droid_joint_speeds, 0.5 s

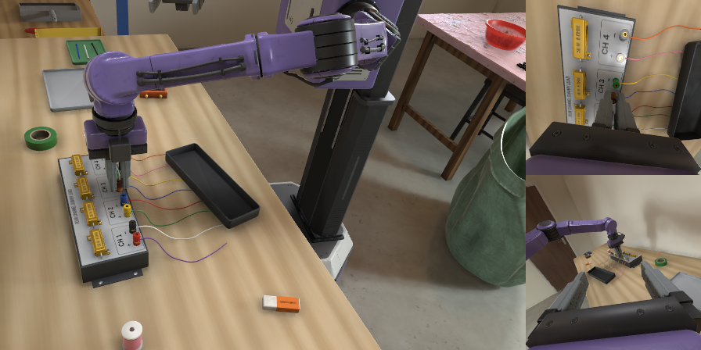R joints 133 62 35 132 70 -26 44, 445 -47 225, 32 94 -7, 93 -33 -15, 94. L joints -65 134 -134 69 91 87 -96, 599 397 65, 0 0 -100, -99 -13 0, 11. Torso joints 649. Camera 605 1040 630, -32 -71 -63, -95 28 16

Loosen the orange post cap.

[0.00, 0.00, 0.00, 0.00, 0.00, 0.00, 0.00, 0.00, -0.01, 0.01, 0.01, -0.01, -0.01, 0.01, 1.57, 1.00, -0.001]
